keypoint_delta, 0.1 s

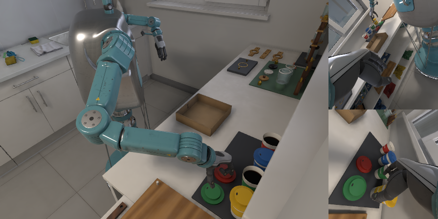R 150 629 389, 15 96 -23, 86 -1 51, 47, tips 15 5 124, 15 89 125, 6 44 74. L -64 579 1262, 0 100 0, -44 0 90, 29, tips 15 -25 124, 21 -69 125, 4 -69 125. Base. Camera 743, -5 63 78, 100 7 0

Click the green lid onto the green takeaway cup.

R479535503489501504501500500t500499500i500500500m500500501 L500500500498500504502500496t500500500i500500500m500500500 B500500500
